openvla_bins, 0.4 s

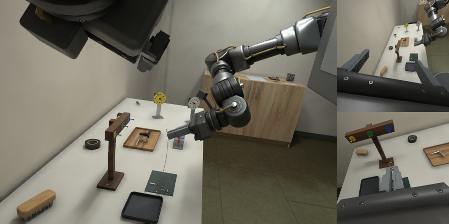R 10 70 752, -91 33 26, 16 -31 94, 5. L -78 -86 263, -18 0 98, 86 49 16, 110. Camera 1285, 10 -94 -33

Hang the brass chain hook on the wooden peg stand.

84 122 107 138 109 181 14 128 128 128 128 128 128 255
